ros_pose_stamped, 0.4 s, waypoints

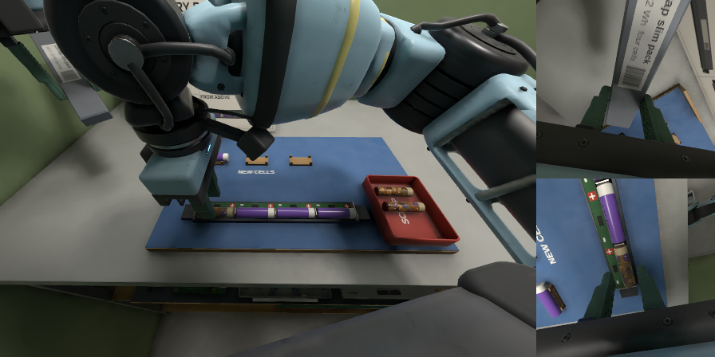R 415 38 66, 1 0 -100, -97 23 -1, 30. L 616 229 179, 0 -1 -100, 48 -88 1, 39. Base. Head -13 49. Camera 238 -17 302, 64 -14 -75, -22 -98 0
right_pose: {position: {x: 0.4146, y: 0.0377, z: 0.0659}, orientation: {x: -0.621, y: 0.784, z: -0.004, w: 0.004}}
right_gripper: {position: 0.0300}
left_pose: {position: {x: 0.6159, y: 0.2294, z: 0.1786}, orientation: {x: 0.969, y: 0.247, z: -0.001, w: 0.007}}
left_gripper: {position: 0.0393}
base: {forward: 0.0000, left: 0.0000, turn_left: 0.000}
head: {pan: -0.220, tilt: 0.851}

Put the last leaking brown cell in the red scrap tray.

right_pose: {position: {x: 0.4155, y: 0.0381, z: 0.0395}, orientation: {x: -0.621, y: 0.784, z: -0.004, w: 0.005}}
left_pose: {position: {x: 0.6161, y: 0.2297, z: 0.1789}, orientation: {x: 0.969, y: 0.247, z: -0.001, w: 0.007}}
left_gripper: {position: 0.0259}
base: {forward: -0.0001, left: -0.0001, turn_left: 0.000}
